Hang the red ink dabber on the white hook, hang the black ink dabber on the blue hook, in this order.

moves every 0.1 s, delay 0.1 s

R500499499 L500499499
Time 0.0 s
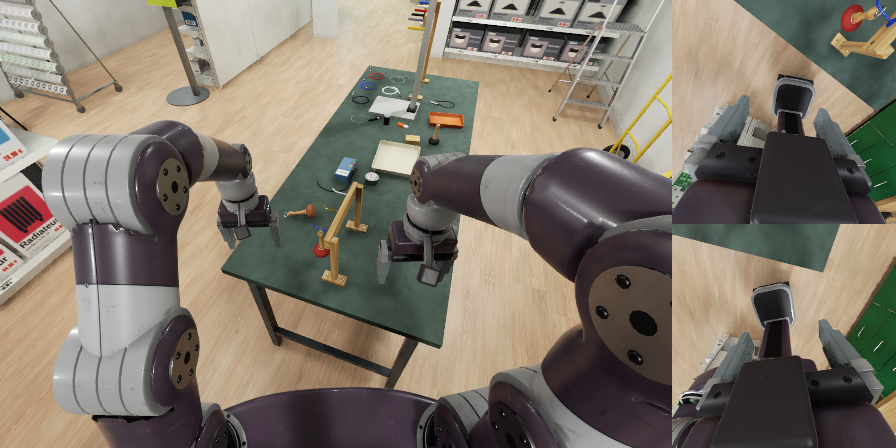C549 R532624326500600500600500503094e544533265 L453642359501600500600499503094e451546302

B500501499
B500505497
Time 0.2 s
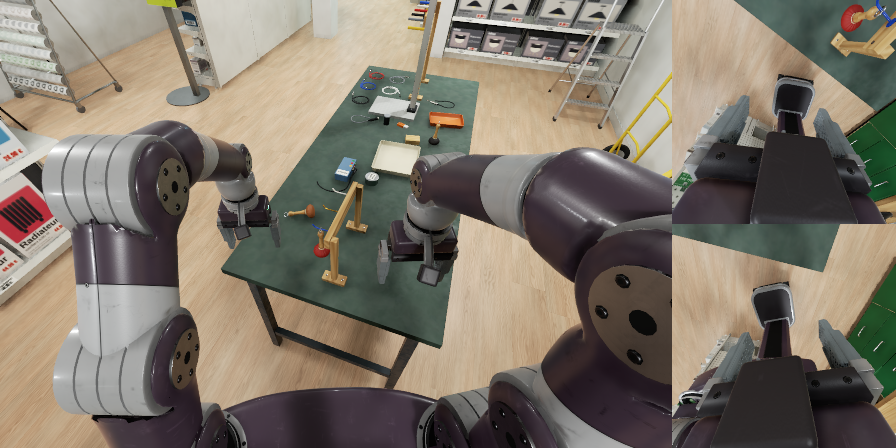C549 R532624326500600500600500503094e544533265 L453642359501600500600499503094e451546302

B501509493
B501514489
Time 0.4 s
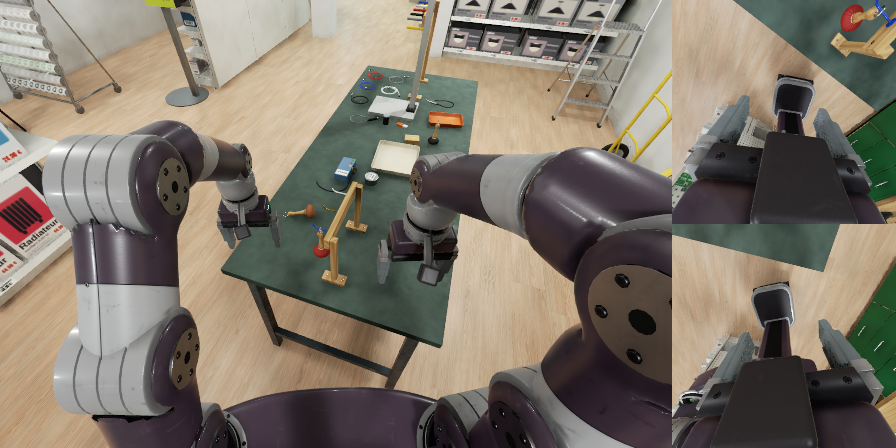C549 R532624326500600500600500503094e543533266 L453642359500600500600500503094e450546302

B502519486
B502524482
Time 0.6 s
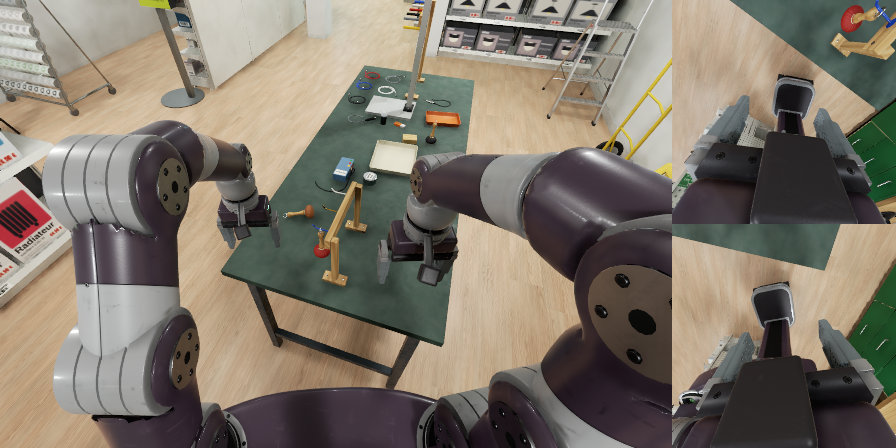C549 R532624326500600500600500503094e543533266 L453642359500600500600500503094e450546302

B503528479
B503532476
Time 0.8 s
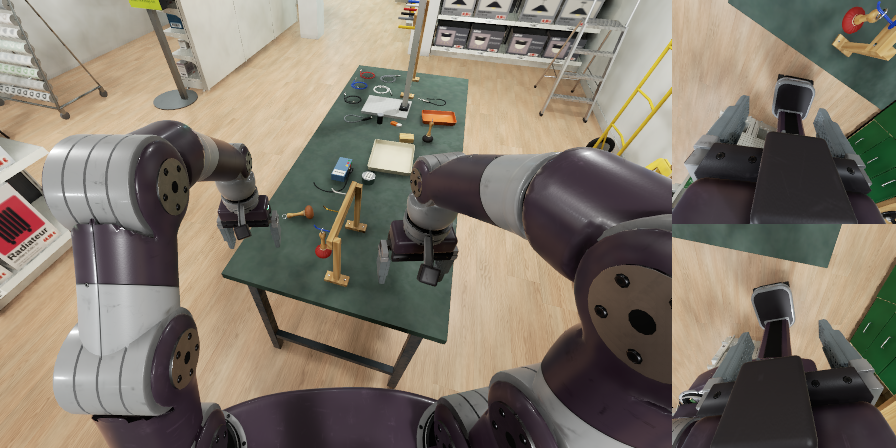C549 R532624326500600500600500503094e543533266 L453642359501600500600499503094e451546302

B504537473
B504541469
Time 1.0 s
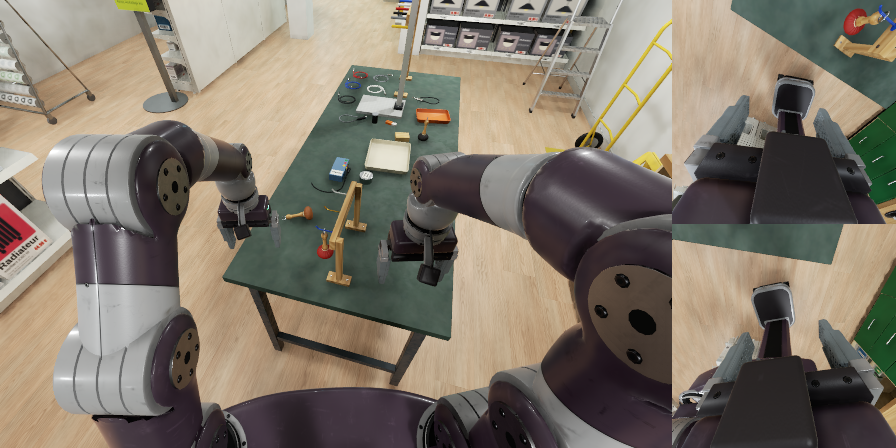C549 R532624326500600500600500503094e543533266 L453642359500600500600500503094e450546302

B505545466
B505549463
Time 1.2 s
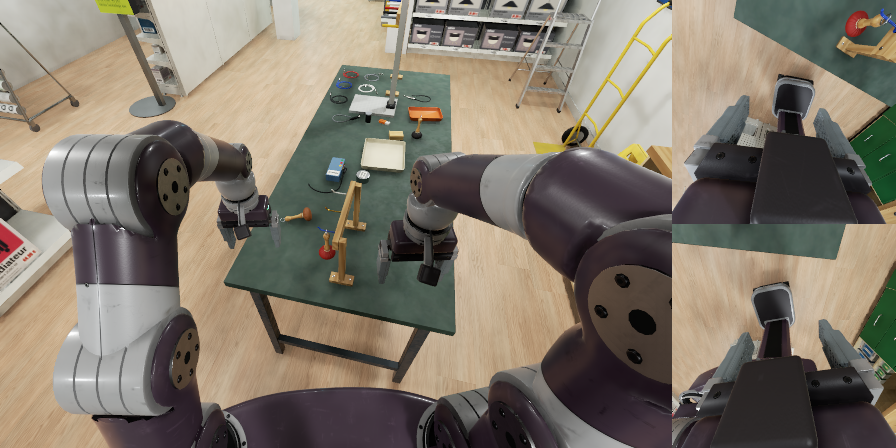C549 R532624326500600500600500503094e546533266 L453642359500600500600500503094e452546301

B506553461
B506556458
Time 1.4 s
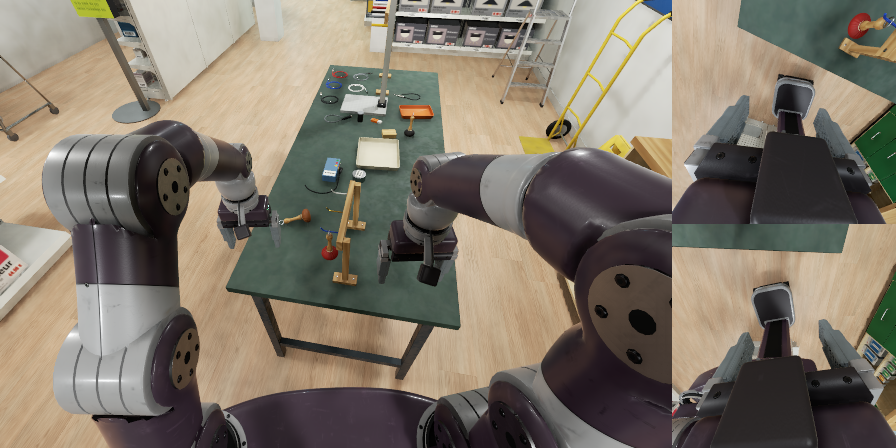C549 R532624326500600500600500503094e543533266 L453642359500600500600500503094e451546302

B507559455
B507562453
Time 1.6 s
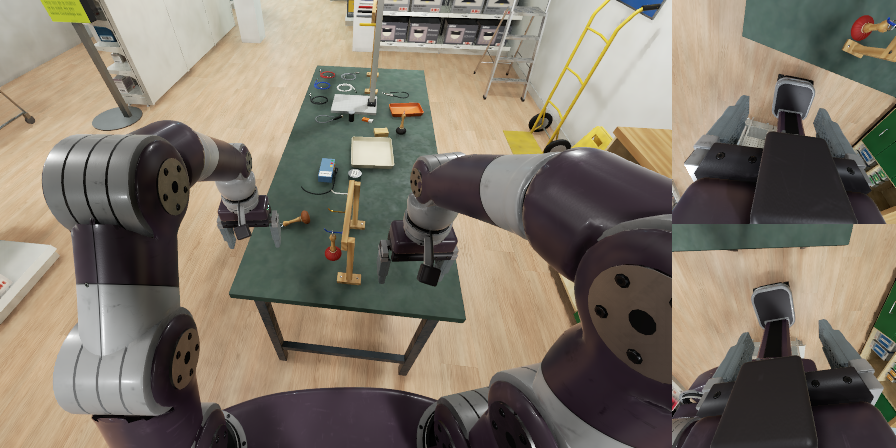C549 R532624326500600500600500503094e543533266 L453642359501600500600499503094e451546302

B508564452
B508567450
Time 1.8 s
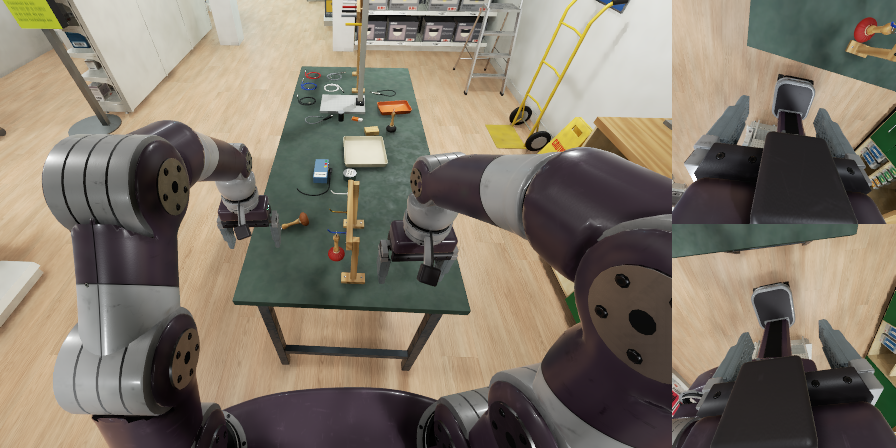C549 R532624326500600500600500503094e543533266 L453642360501600500600499503094e451546302

B509569448
B509571446
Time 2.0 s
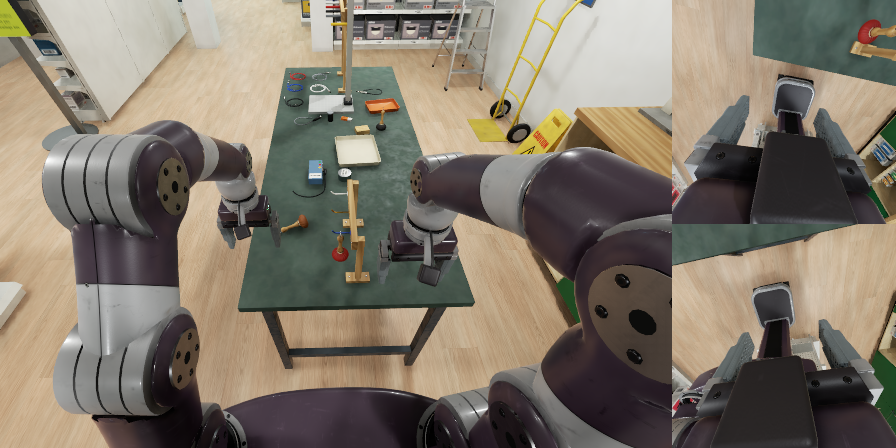C549 R532624326500600500600500503094e543533266 L453642360501600500600499503094e451546302

B509573445
B509575444
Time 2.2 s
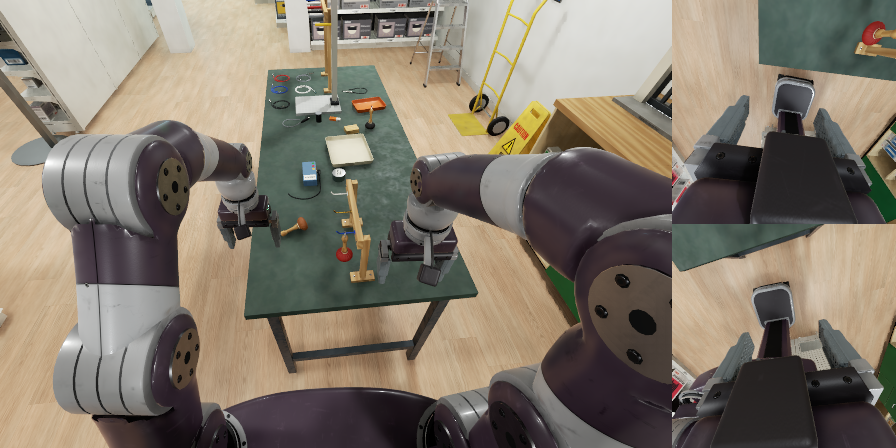C549 R532624326500600500600500503094e543533266 L453642359501600500600499503094e451546302

B510575443
B510576442
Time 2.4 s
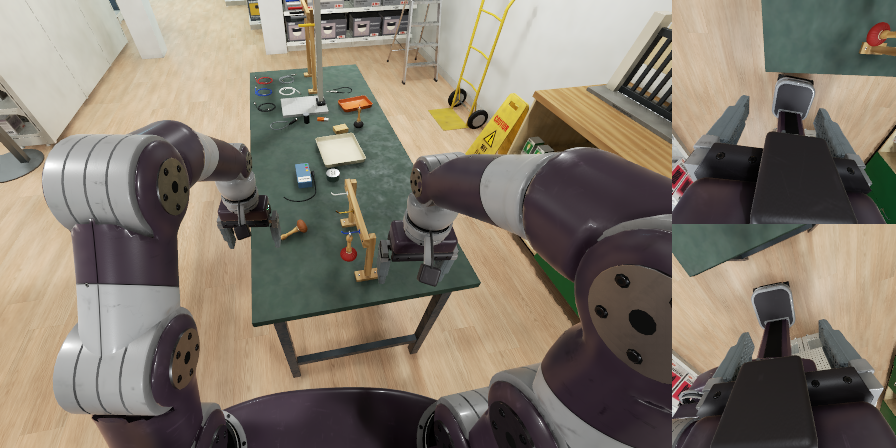C549 R532624326500600500600500503094e544533266 L453642360501600500600499503094e451546303

B510577442
B510577442
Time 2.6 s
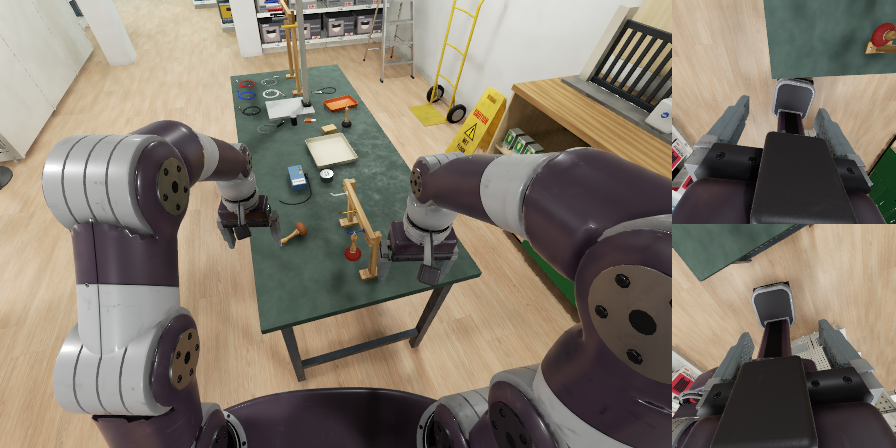C549 R532624326500600500600500503094e544533266 L453642360501600500600499503094e451546302

B510577442
B510576443
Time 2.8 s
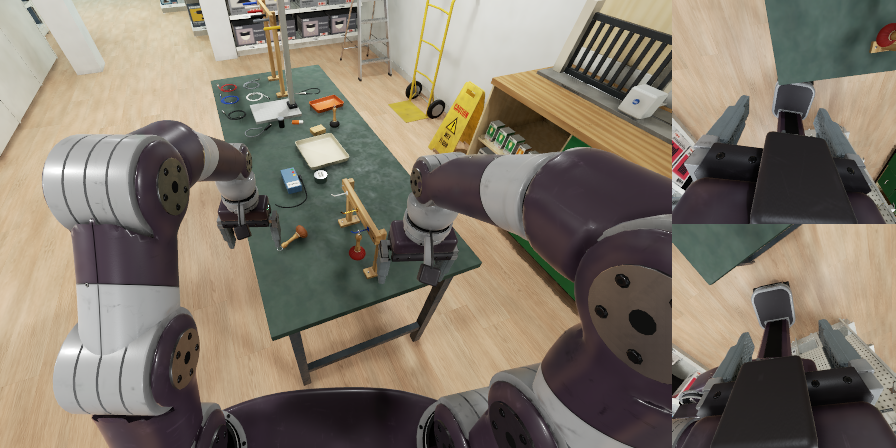C549 R532624326500600500600500503094e544533266 L453642360501600500600499503094e451546302

B509575443
B509574444
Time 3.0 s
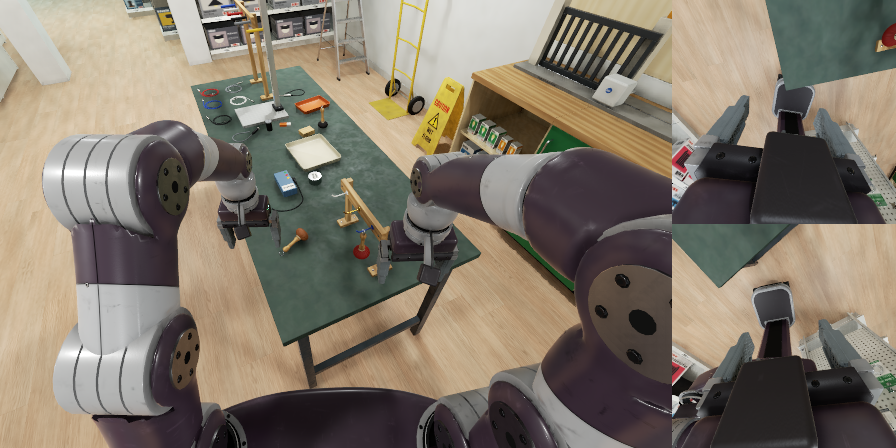C549 R532624326500600500600500503094e544533266 L453642360501600500600499503094e451546302

B509574445
B509572446
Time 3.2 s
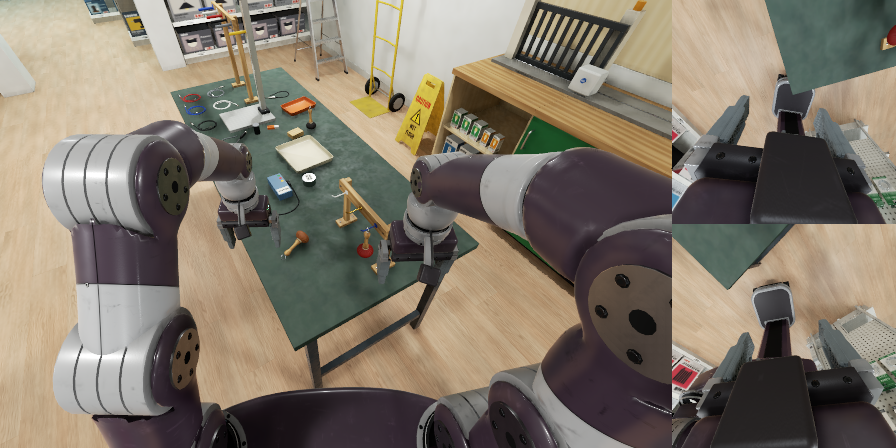C549 R532624326500600500600500503094e544533266 L453642360501600500600499503094e451546302

B509570447
B509568449
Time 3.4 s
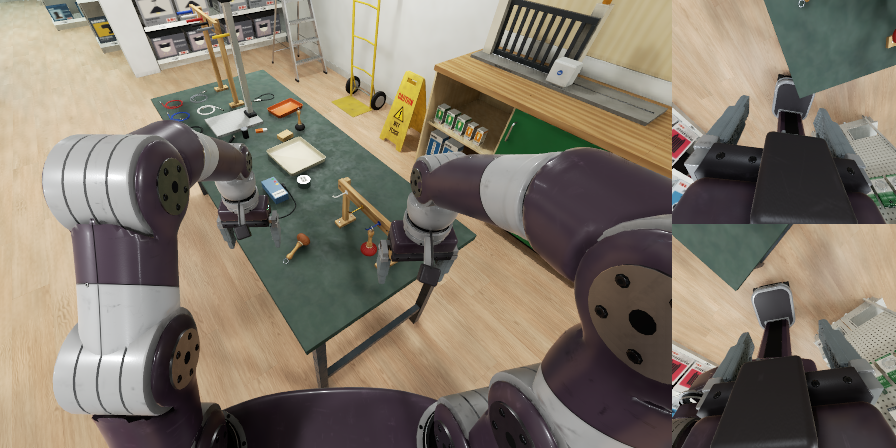C549 R532624326500600500600500503094e544533266 L453642360501600500600499503094e452546302

B508565451
B507562453
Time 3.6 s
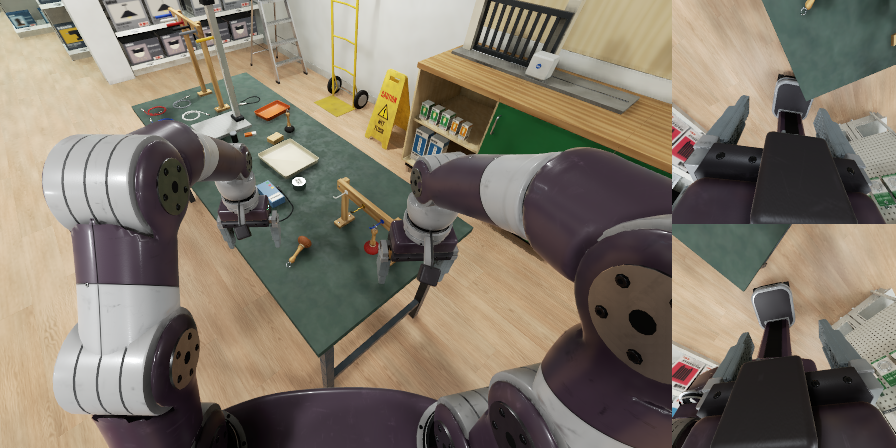C549 R532624326500600500600500503094e544533266 L453642359501600500600499503094e452546302

B507560455
B507557457
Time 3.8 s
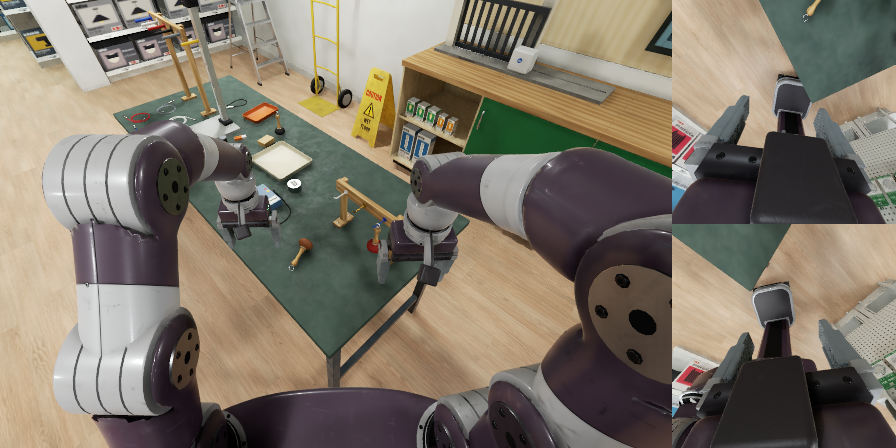C549 R532624326500600500600500503094e544533266 L453642359501600500600499503094e451546302

B506553460
B505550463
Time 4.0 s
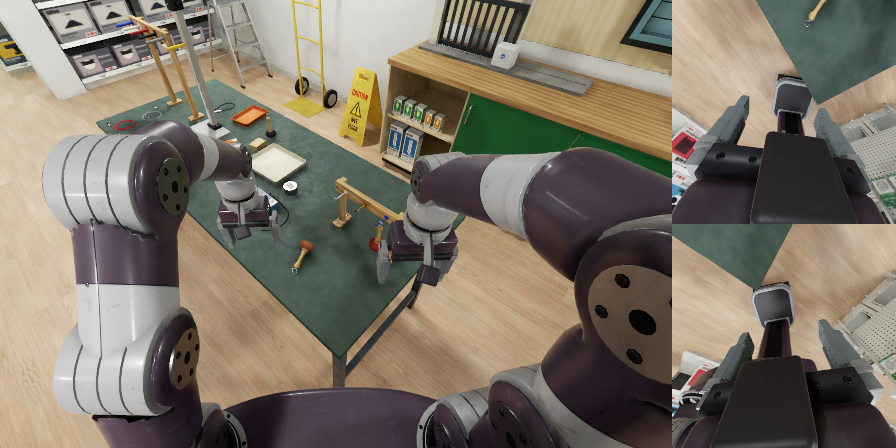C549 R532624326500600500600500503094e544533266 L453642359501600500600499503094e452546302

B505546465
B505542468
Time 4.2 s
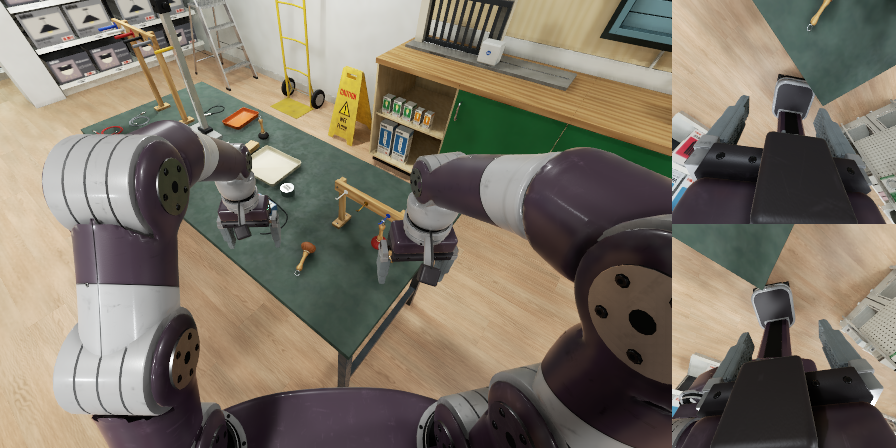C549 R532624326500600500600500503094e544533266 L453642359501600500600499503094e452546302

B504538471
R502500499 B503534475
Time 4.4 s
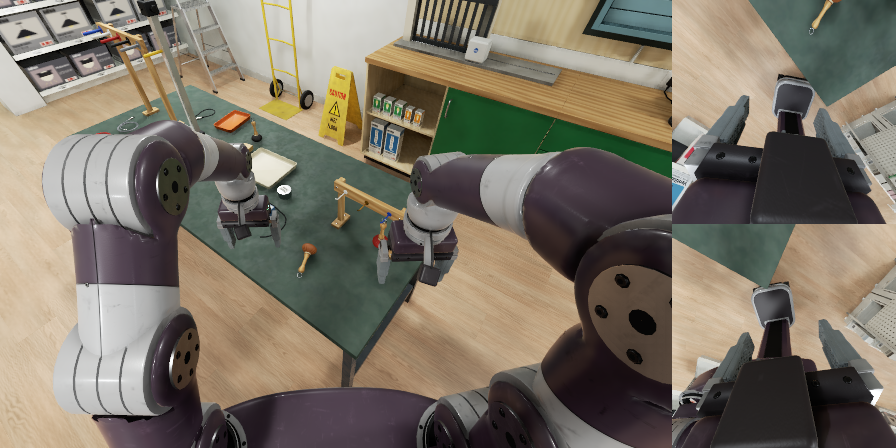C549 R532624326500600500600500503094e546533266 L453642359501600500600499503094e453546301

B503529478
B502525481
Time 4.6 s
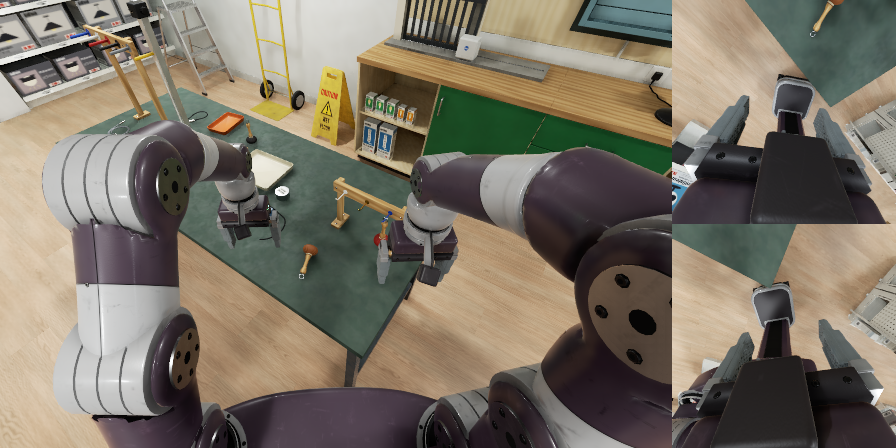C549 R533624326500600500600500503094e544533266 L453642359501600500600499503094e452546302

B502520485
B501515489
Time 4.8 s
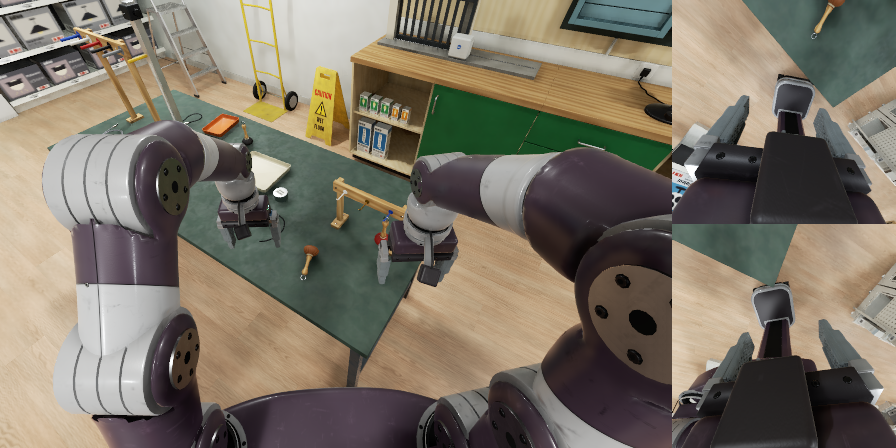C549 R533624326500600500600500503094e544533265 L453642359501600500600499503094e452546302

B501511492
B501506495
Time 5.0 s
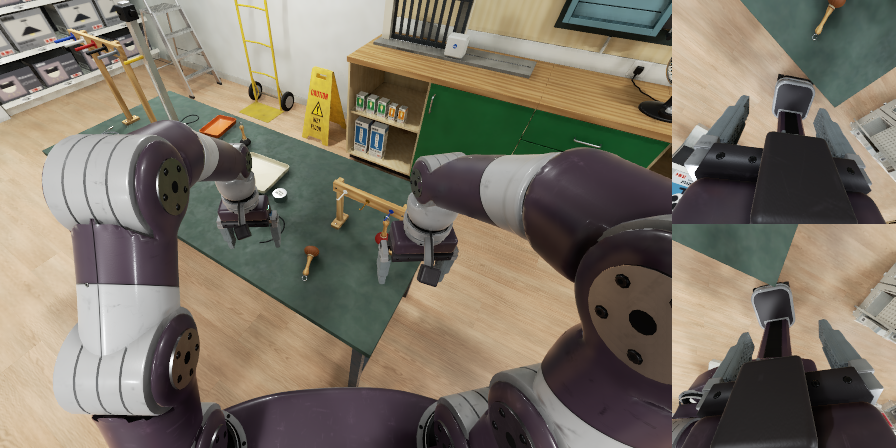C549 R532624326500600500600500503094e544533265 L453642359501600500600499503094e452546302

B501504496
B503509492
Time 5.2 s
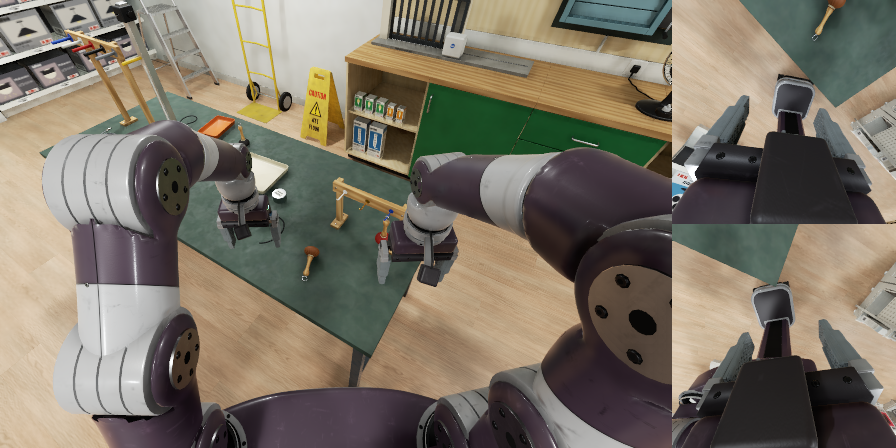C549 R532624326500600500600500503094e544533265 L453642359501600500600499503094e451546302

B508520483
B513531472
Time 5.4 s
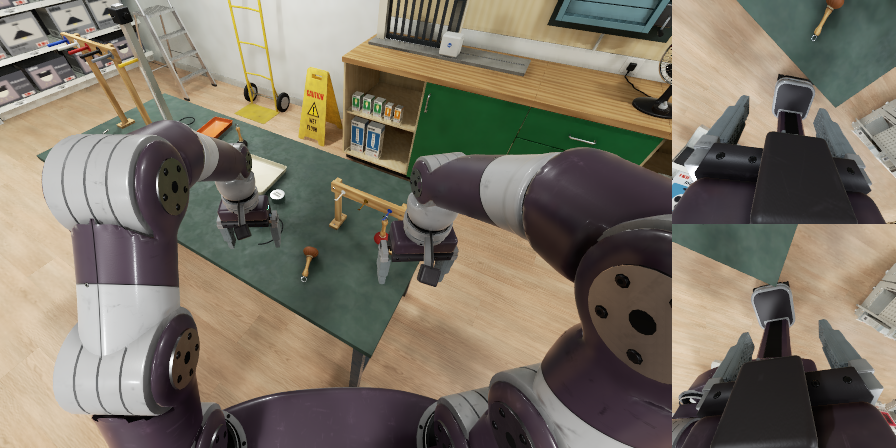C549 R532624326499600500600501503094e541533266 L452641360500600500600500503094e449546303

B518540463
B522548456
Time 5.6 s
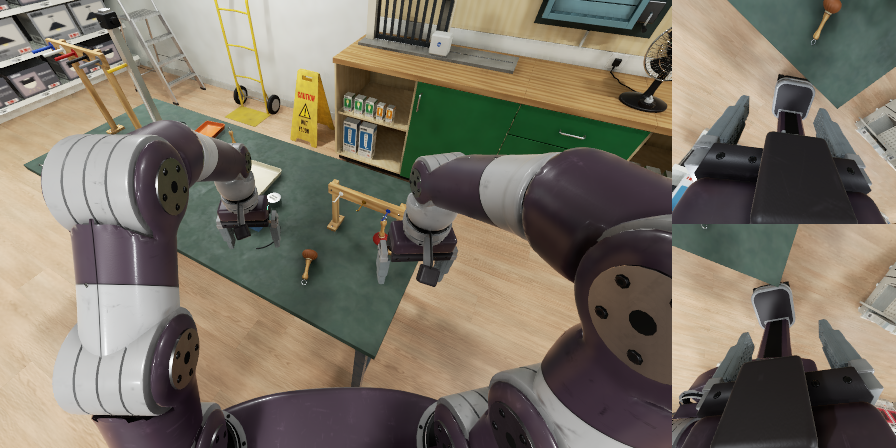C549 R531624326500600500600500503094e542533266 L452641360500600500600500503094e450546303

B525555450
B526559446
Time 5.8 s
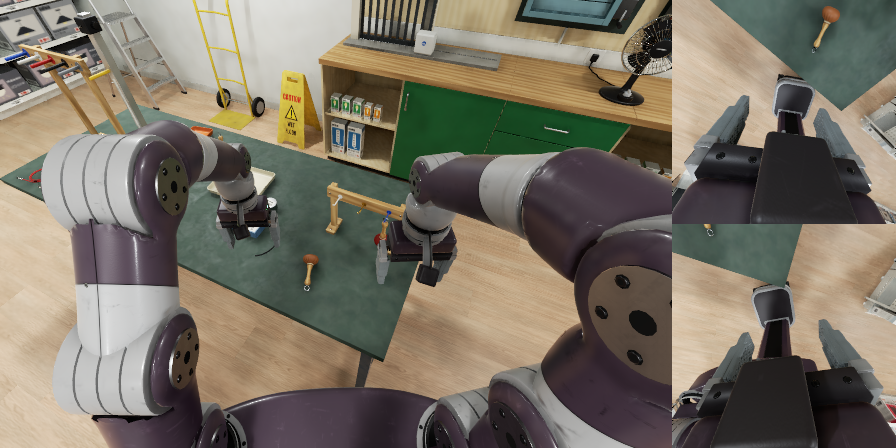C549 R532624326500600500600500503094e544533266 L453642360501600500600499503094e451546302

B527561444
B528561444
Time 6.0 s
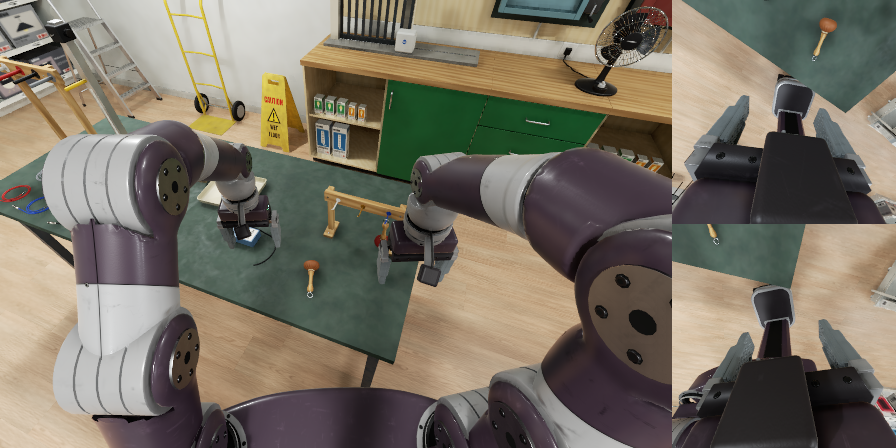C549 R532624326500600500600500503094e544533266 L453642359501600500600499503094e451546302

B527559445
B525555449
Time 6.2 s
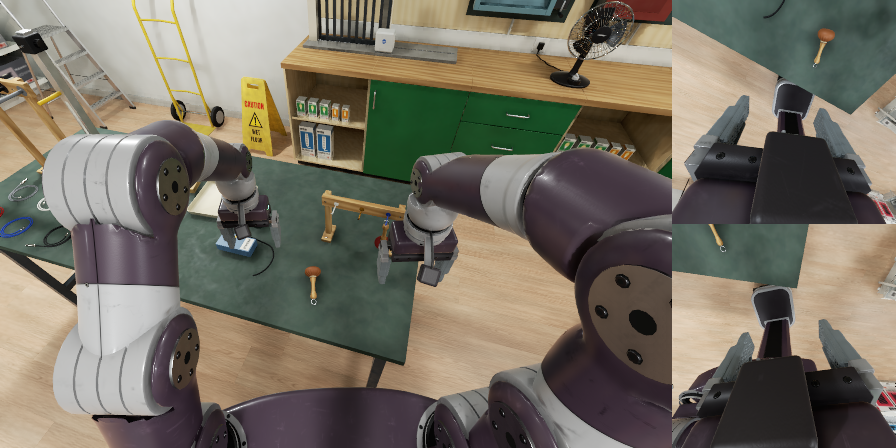C549 R533624326500600500600500503094e544533266 L453642360501600500600499503094e452546302

B522548455
B518540463
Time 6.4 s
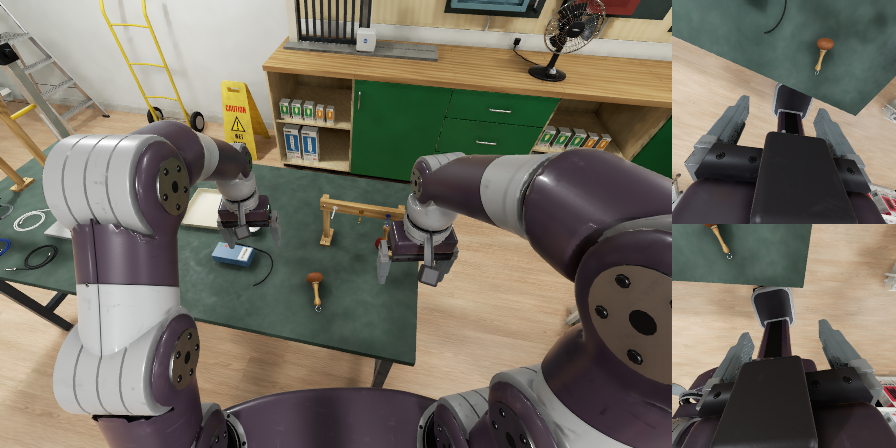C549 R533624326500600500600500503094e545533265 L453642359501600500600499503094e453546302

B513531472
B508521482
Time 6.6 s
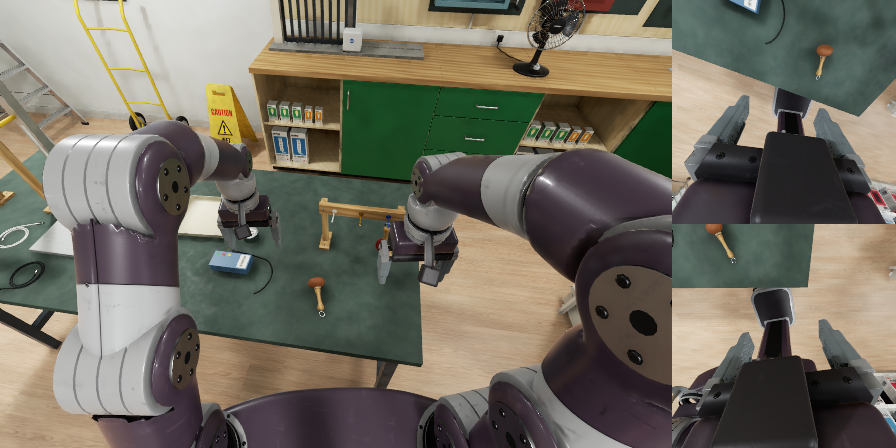C549 R533624325500600500600500503094e545532264 L454642359501600500600499503094e453546301

B504509492
hold
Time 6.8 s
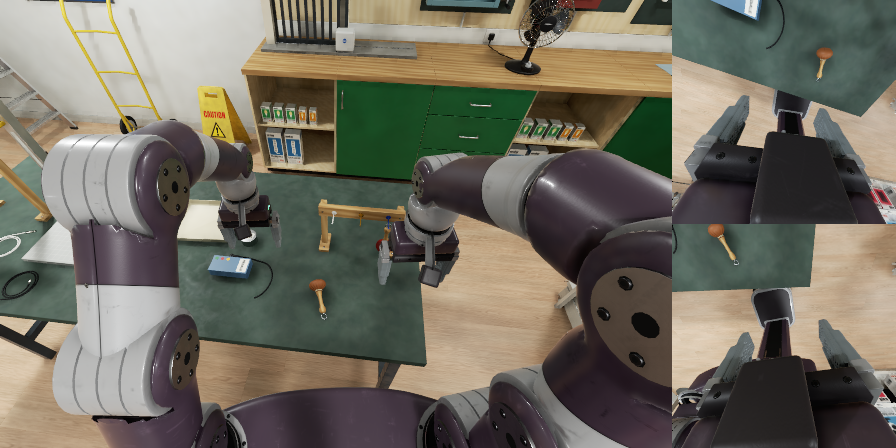C549 R533624325500600500600500503094e545533265 L454642359501600500600499503094e453546301

hold
hold
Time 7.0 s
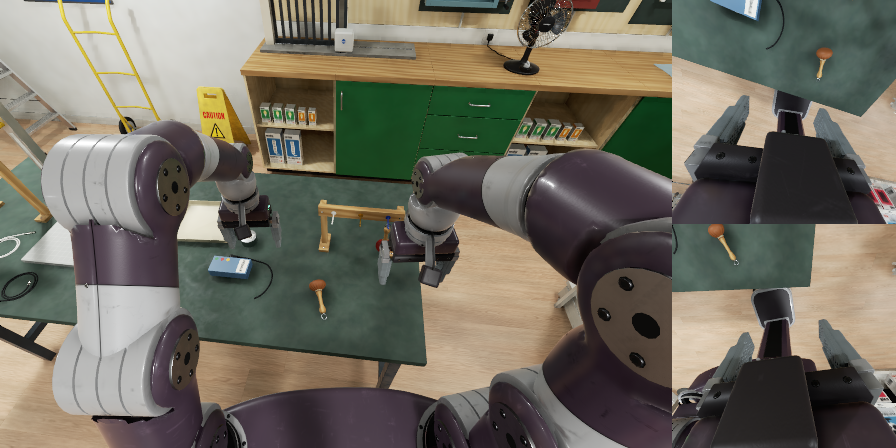C549 R533624326500600500600500503094e544533265 L453642359501600500600499503094e451546302

hold
hold
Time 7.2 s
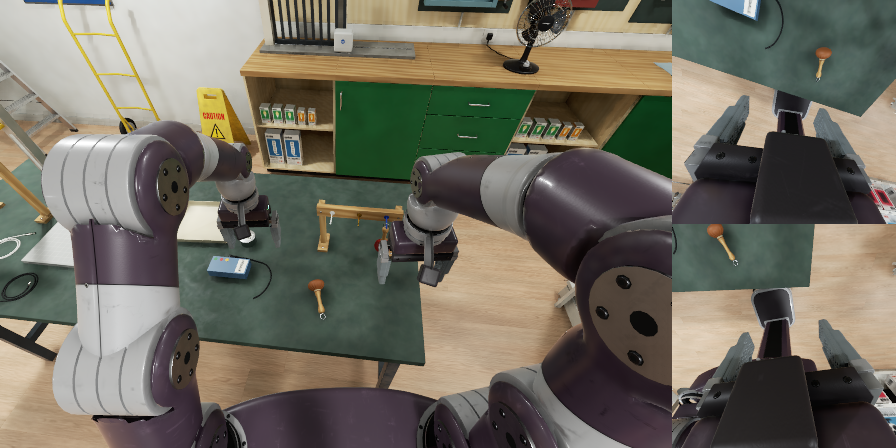C549 R532624326500600500600500503094e543533266 L453642359501600500600499503094e451546302

hold
hold
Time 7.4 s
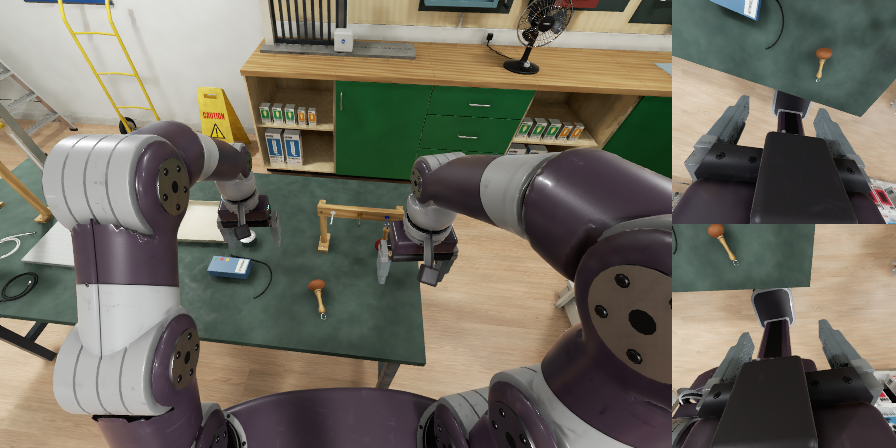C549 R532624326500600500600500503094e544533265 L453642359501600500600499503094e451546302

hold
hold
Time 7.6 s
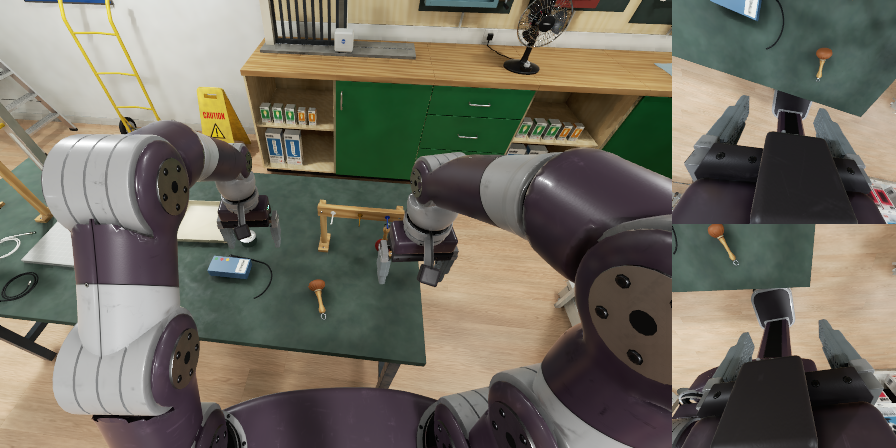C549 R532624326500600500600500503094e544533265 L453642359501600500600499503094e451546302

hold
R500504504503500500500 L496501491
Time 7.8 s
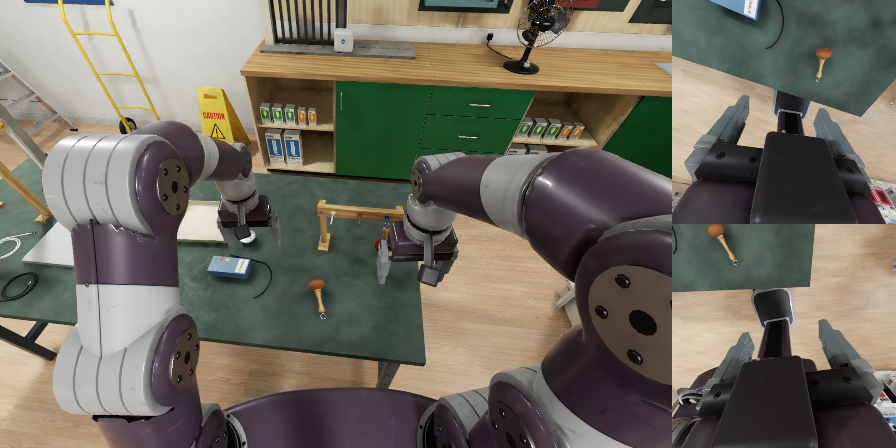C549 R532624326500600500600500503094e544533265 L453642359501600500600499503094e451546302

R500509510507501501494 L492502481
R500515515512501502500 L487504469
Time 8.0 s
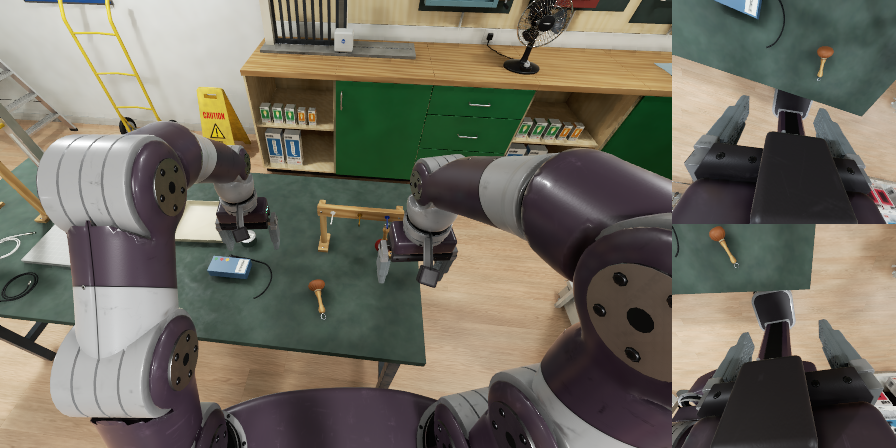C549 R532626328499600504600501502089e544533266 L451642356501600500600499503094e450545299

R500519520515501503494 L484505461
R500521523517502503500 L482506456
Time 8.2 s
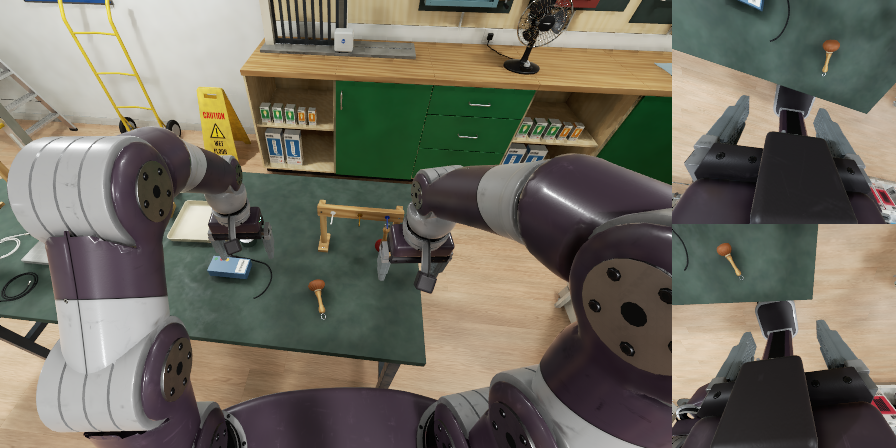C549 R532630332497599514600502502083e544533267 L448644348501600500600499503094e449542295

R500522525518502503496 L480507454
R500522526518502503500 L480508453
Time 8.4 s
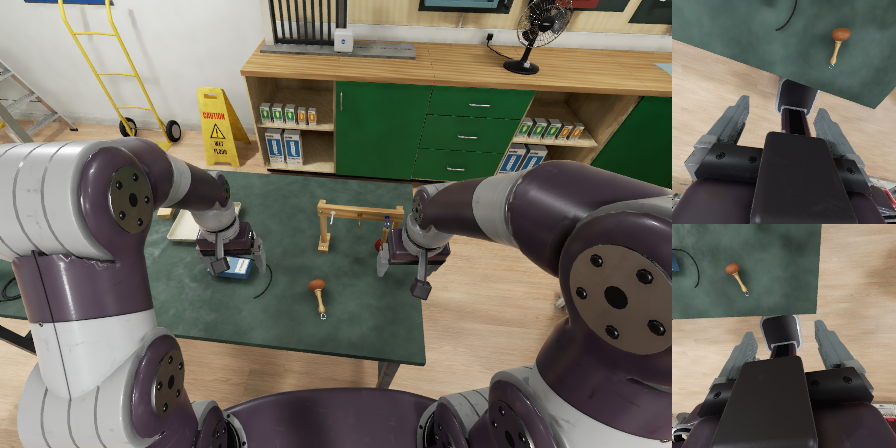C549 R532635338496596526600504501079e543534270 L444645339501600501600499503094e447540289

R500522526518502503495 L480508453
R500522526519502503500 L481507455
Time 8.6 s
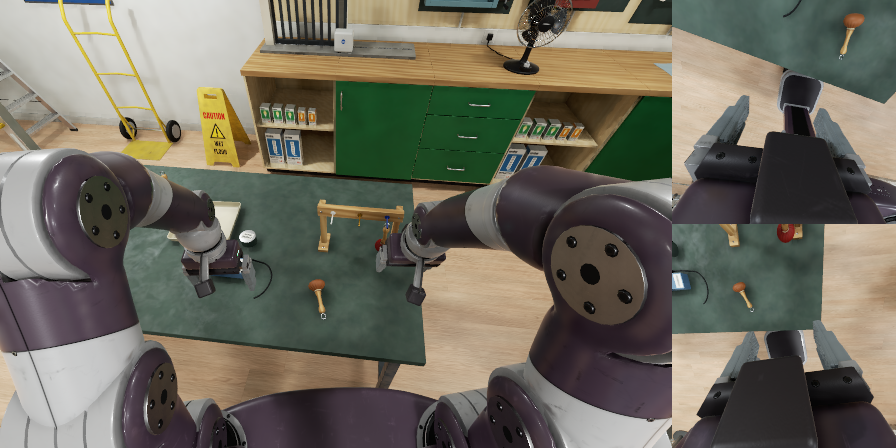C549 R532640344494592538600506500074e543535275 L439647329501600501600499503094e446538283

R501522526519501503496 L483506459
R501522526519501502500 L487505468
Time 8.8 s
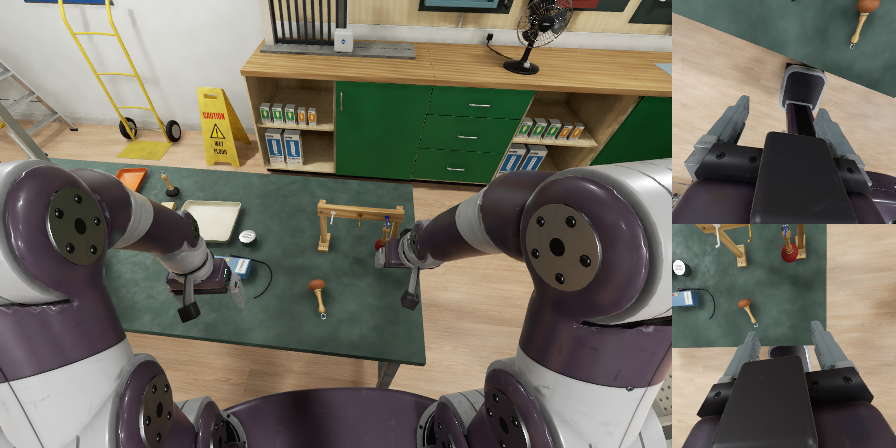C549 R532645349493587550600508500070e542537282 L436649321501600501600499503094e445537278

R501522526519502503495e496522536 L491503478e499499494
R502523527519502503500 L495501488e499498497
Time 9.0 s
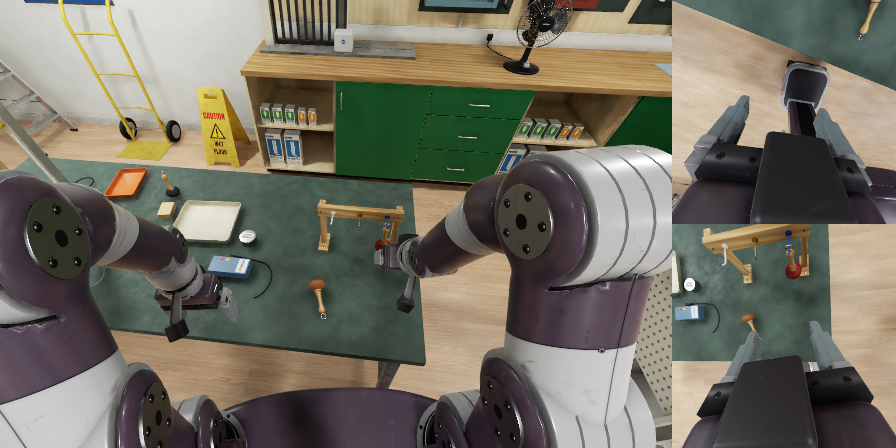C549 R533650355492579561599510500065e541541290 L434650316501600501600499503094e445536276

R501524528518502502493 L498500496499500501500e500499500
R502528531515503500500 Le500501500
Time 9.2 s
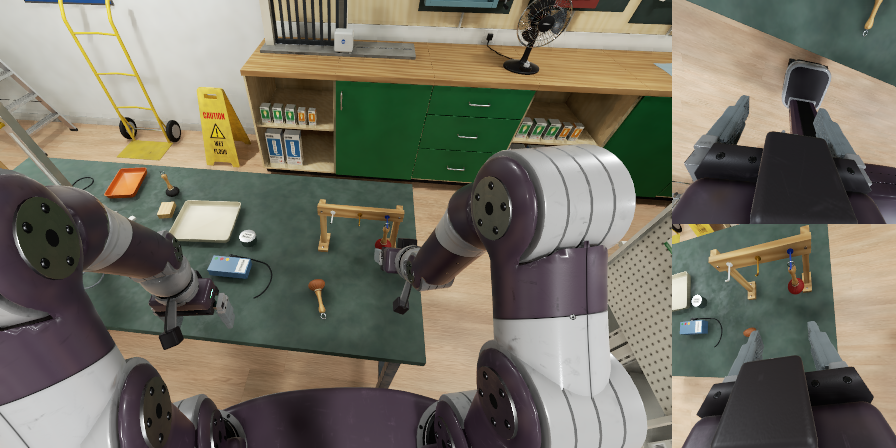C549 R533655361492571570599512500058e540547299 L433649315500600500600500503094e445536276

R503533534512504497493
R503536536511505495500
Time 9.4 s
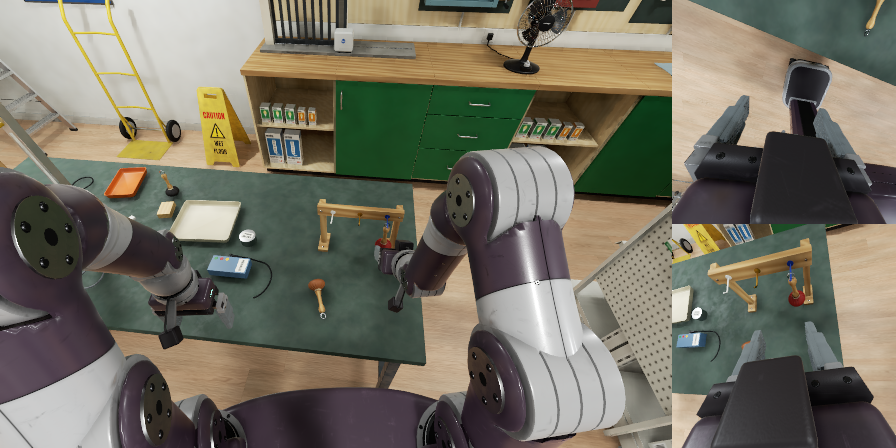C549 R533661368495565576599510498051e539556308 L433649315500600500600500503094e445536275

R503536535510506494495
R503534533510506494500
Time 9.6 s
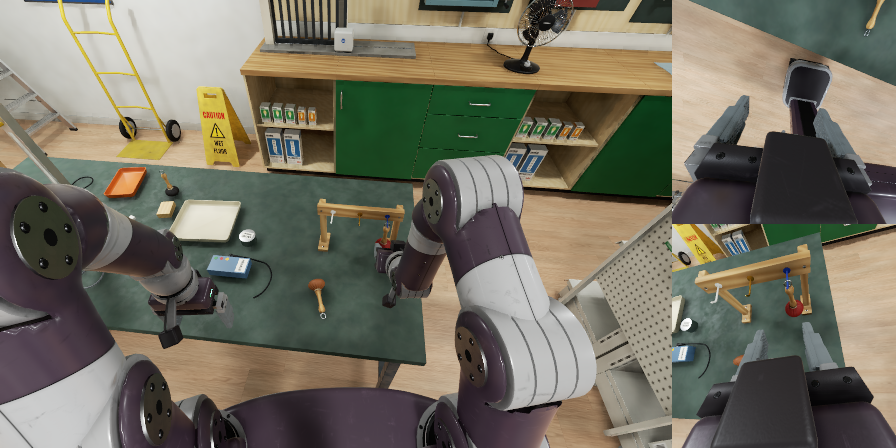C549 R534669376501559580600506494046e536566317 L433649315500600500600500503094e445536275

R503531530509505495500
R503523523507504496500
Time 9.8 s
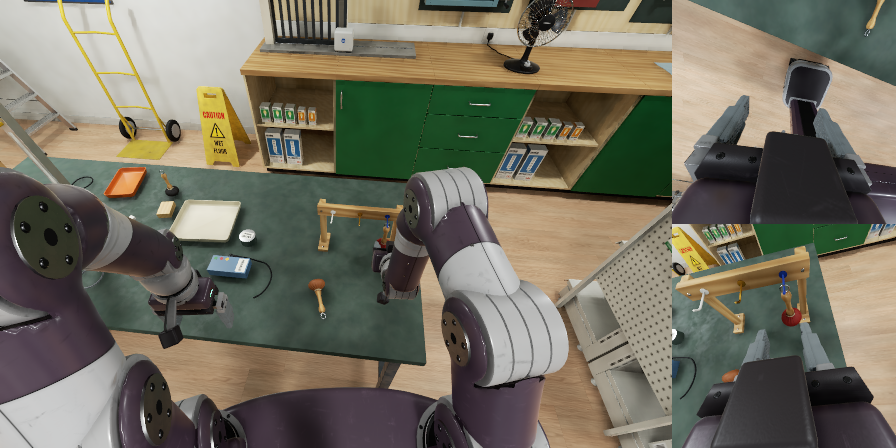C549 R535676382506554584600503491046e533576323 L433649315500600500600500503094e445536275

R503515515505503497500
R502507507503502498500
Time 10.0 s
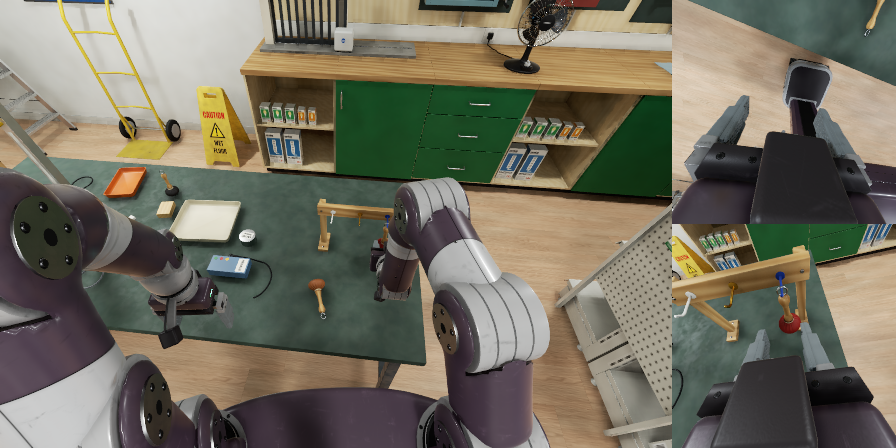C549 R535680386509551586599501489046e532581326 L433649315500600500600500503094e445536275

hold
hold
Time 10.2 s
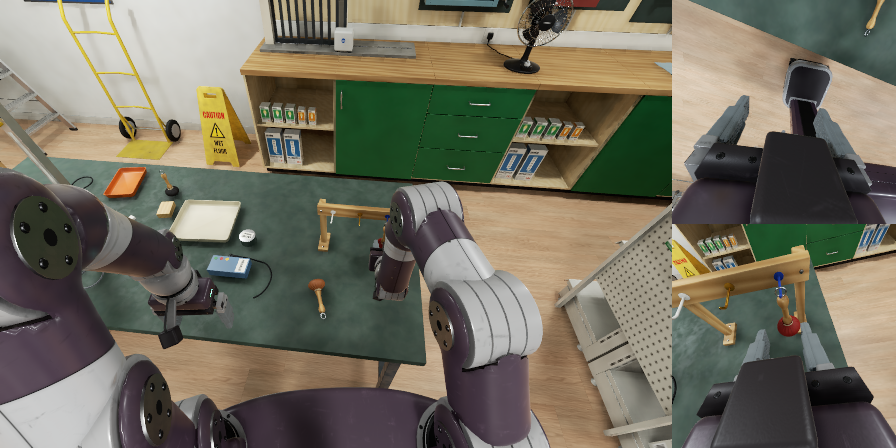C549 R535681387510550586599500488046e532583326 L433649315500600500600500503094e445536275

hold
hold
hold
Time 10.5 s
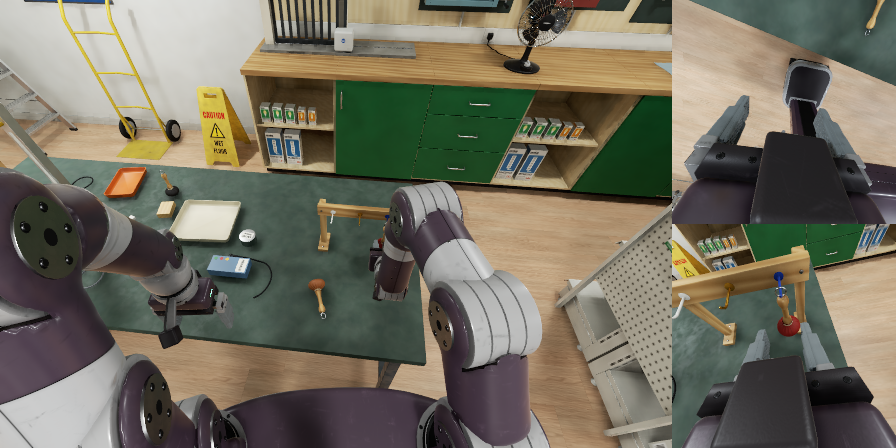C549 R535681387510550586599500488046e532583326 L433649315500600500600500503094e445536275

hold
L501499498
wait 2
